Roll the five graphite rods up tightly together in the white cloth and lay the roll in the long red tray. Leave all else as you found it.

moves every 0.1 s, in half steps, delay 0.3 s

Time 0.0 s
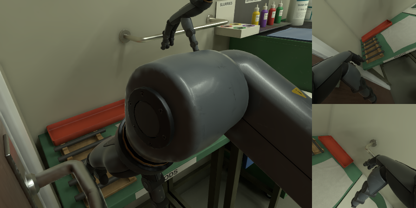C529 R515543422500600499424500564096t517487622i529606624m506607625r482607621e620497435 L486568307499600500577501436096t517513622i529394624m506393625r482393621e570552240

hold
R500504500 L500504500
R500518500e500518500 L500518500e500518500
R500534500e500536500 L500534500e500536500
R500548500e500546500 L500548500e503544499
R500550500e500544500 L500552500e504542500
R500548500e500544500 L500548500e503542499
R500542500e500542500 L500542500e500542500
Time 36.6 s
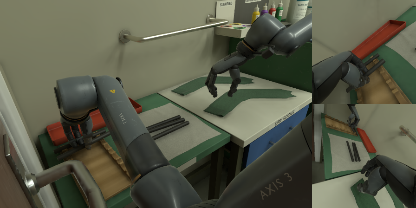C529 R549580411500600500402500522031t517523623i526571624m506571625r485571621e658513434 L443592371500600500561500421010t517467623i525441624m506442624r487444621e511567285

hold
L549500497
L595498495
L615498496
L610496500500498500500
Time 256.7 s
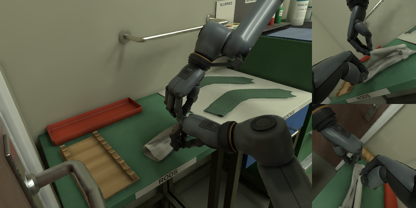C529 R514581380493599509418500443000t518549619i525559625m506556624r487552621e605492432 L511591361458585531568552449000t515456622i524447625m506448625r487448621e543568245

R512524488510500506500 L479498485497488498500t501518499i502483498m500485498
R511526490509500508500 Lt501508500r499495499
R509526489509500508500 L500500500500498500500m500498499
R509524489510500506500
R504514493 Lt501500500
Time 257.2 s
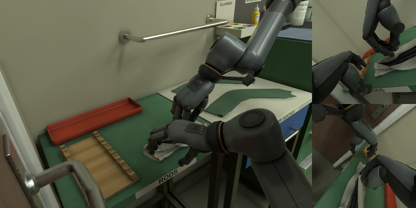C529 R517587376487598517418499443000t518549619i525559625m506556624r487552621e608504434 L502590353458588522578548459060t515491623i527415626m506415625r484417621e545567243

R501506498 Li500501499
Lt501499500
hold
hold
hold
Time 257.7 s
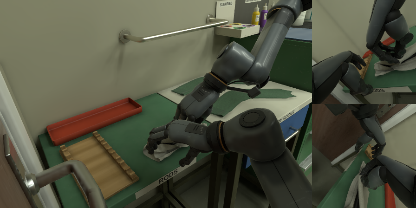C529 R519591375484596522418499443000t518549619i525559625m506556624r487552621e609511434 L502590353458588522578548460062t516493623i527415625m506415625r484415621e545568243

R501508498502500501500
R501516498505500503500
R503520499505500503500
R501518498503500502500
R501516498502500504500
R500514500504500505500
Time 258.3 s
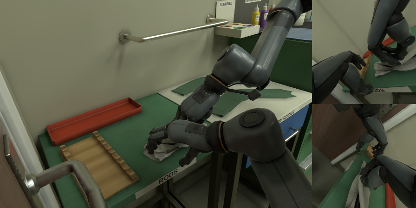C529 R519592375483596524418499442000t518549619i525559625m506556624r487552621e609513434 L503590353458588522578548460061t517492623i527415624m506415625r484415621e545568243

R499514502
R499512502503500502500
R499508502
hold
hold
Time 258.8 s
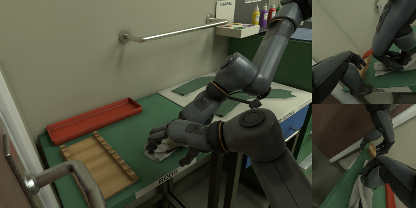C529 R519597375480594527418499442000t518549619i525559625m506556624r487552621e610519434 L503590353458588522578548460061t517492623i527415624m506415625r484415621e545568243

hold
Rt503519490i498481492m500492496r500501500
Rt501507497i499488496m500496498r500504500
Rt499489503i500500499m500504500r499508500
Rt499483504i500504500m500507501r499508500
Rt499480505m500507501r499507500
Rt500488502
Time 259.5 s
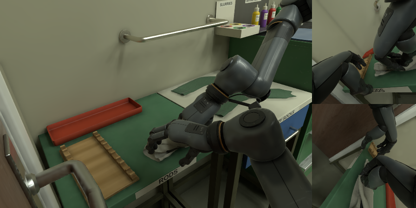C529 R518598375479594528418499442000t518548619i525559625m506556624r487554621e610520433 L503590353458588522578548460061t517492623i527415624m506415625r484415621e545568243

Rt500497501m500501500
Rt500501500r500501500
Rt500498500i500504500m500503500r500504500
hold
hold
hold
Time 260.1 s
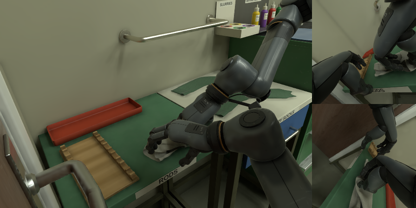C529 R518598375479594528418499442016t517530624i525563625m506563625r486563621e610520433 L503590353458588522578548460061t517492623i527415624m506415625r484415621e545568243

hold
hold
Rt500496500i500504500m500504500r500504500
hold
hold
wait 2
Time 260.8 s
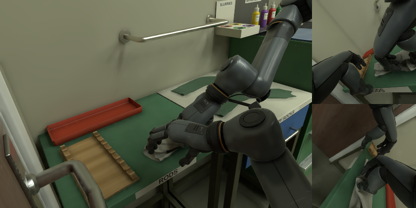C529 R518598375479594528418499442028t517525624i526569625m506569625r485569621e610520433 L503590353458588522578548460061t517492623i527415624m506415625r484415621e545568243

hold
R501488498
R502470497e498474503
R502460497e497462505
R502462497e501468505
R502466501498502499500e501476503
R500472504497506498500e499476502
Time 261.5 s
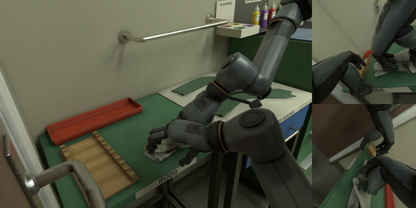C529 R519594375479594528418499442030t517524624i526570625m506570625r485570621e609515434 L503590353458588522578548460061t517492623i527415624m506415625r484415621e545567243

R496476510496512495500e499480502
R493478515493518493500e497482501
R492480516490524494500
R492482521487528494500
R491484523487530494500
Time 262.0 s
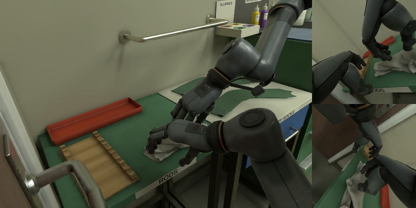C529 R519586375482595527416499446030t517524624i526570625m506570625r485570621e610510435 L503590353458588522578548460061t517492623i527415624m506415625r484415621e545568243

R489486526487532494500
R489488526486532496500
R490492524488532497500
R491496523490532496500t500497500i500503500m500503500r500503500
R489498522492530498500
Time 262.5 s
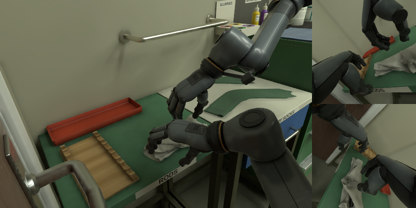C529 R517582381494598518405500470030t517524624i526570625m506570625r485570621e610509435 L503590353458588522578548460061t517492623i527415624m506415625r484415621e545569243

R488498523492528498500e490500496
R488500523493528496500
R485500524493528493500
R484502523494528491500
R482500526495530490500
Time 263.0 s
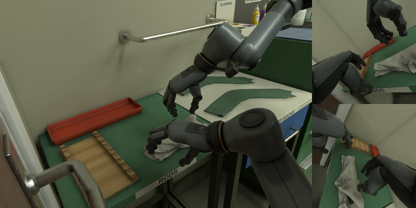C529 R514581387501600509400501498035t517521624i526573625m506573625r485573621e610510435 L503590353458588522578548460061t517492623i527415624m506415625r484415621e545568243

R483500527493530489500
R483502527491530488500
R482502526491532488500
R481504528491532488500
R478506529491532488500e471498487
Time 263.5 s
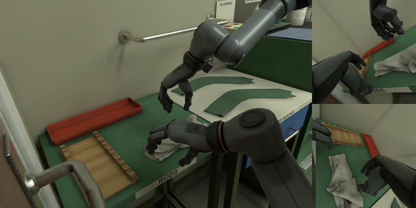C529 R510581393511599501404511525036t517521624i526573625m506573625r485573621e605510433 L503590353458588522578548460061t517492623i527415624m506415625r484415621e545568243

R483504525492524490500e480496490
R493502512496512495500
hold
hold
hold
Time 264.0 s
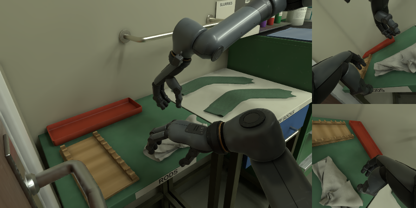C529 R505582400521597488416525548036t517521624i526573625m506573625r485573621e599510430 L502590353458588522578548460061t517492623i527415624m506415625r484415621e545568243

R505500489506486501500t500497500i500502500m500502500r500502500
R508500479512472500500
R510500476513468501500t500498500r500502500
R511500474512468503500
R513502475512468503500
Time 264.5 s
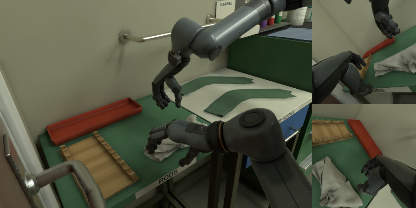C529 R505582399522597491413523544038t517520624i526574625m506574625r485574621e598510430 L502590353458588522578548460061t517492623i527415624m506415625r484415621e545568243

R513502475512468503500
R512502477512468503500
R512504477514468504500e502490501
R515504476513468506500
R515504476510466506500
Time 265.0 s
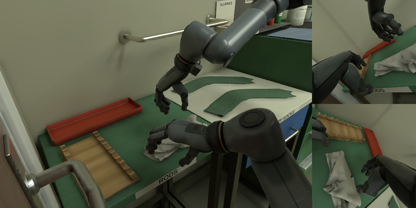C529 R508583394520598508404518522040t517519624i526575625m506575625r485575621e599509430 L503590353458588522578548460061t517492623i527415624m506415625r484415621e545568243

R515506476510468506500
R515506476512468507500
R515508476511468509500
R515512476509468508500
R516514477509468508500
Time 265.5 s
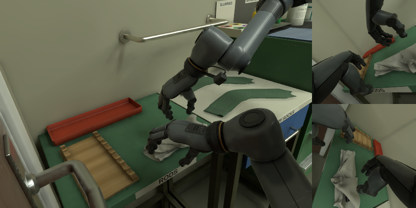C529 R512584388510597524401511494040t517519624i526575625m506575625r485575621e601508431 L503590353458588522578548460061t517492623i527415624m506415625r484415621e545567243

R515514479510468511500
R515516479510468511500e517510506
R515518479508468510500e516508505 Le498502499
R516518477507468511500e516512505
R515518479505472510500e522520506
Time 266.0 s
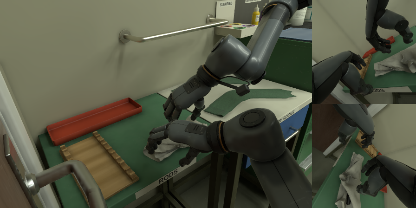C529 R515587382492594534406505465040t517519624i526575625m506575625r485575621e605510433 L503590353458588522578548460061t517492623i527415624m506415625r484415621e545567243

R509510489503482507500e514512504
hold
hold
hold
R501508498
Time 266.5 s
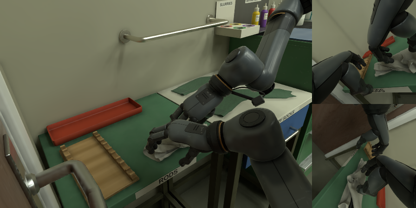C529 R519591377475590535418500442040t517519624i526575625m506575625r485575621e609514434 L503590353458588522578548460061t517492623i527415624m506415625r484415621e545568243

R503518499
R503524499
R503524499
R504524498
R503522499
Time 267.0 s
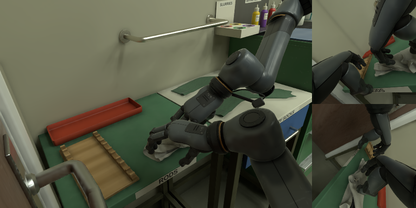C529 R519593377475590535418500442040t517519624i526575625m506575625r485575621e609516434 L503590353458588522578548460061t517492623i527415624m506415625r484415621e545568243

hold
R500504500
hold
Rt500506500i499494500m500494500r500495500
hold
